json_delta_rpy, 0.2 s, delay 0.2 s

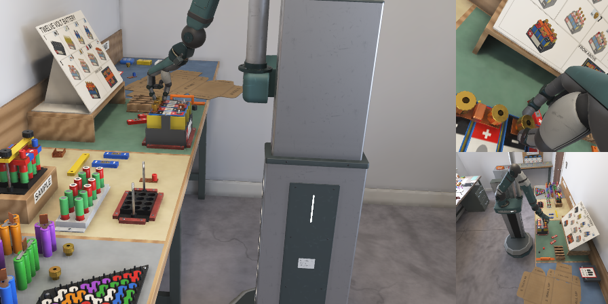R 222 476 953, 0 0 -100, 35 94 0, 6, tips 10 33 124, 19 62 125, 7 45 70. Base. Camera -1415 192 1431, 93 3 -37, 5 -100 4

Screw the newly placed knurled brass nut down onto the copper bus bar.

{"arm": {"grip": 0.10, "thumb": {"thumb_x": -1.7, "thumb_y": -15.3, "thumb_z": 4.0}, "index": {"index_x": -2.5, "index_y": 14.8, "index_z": 4.0}}}
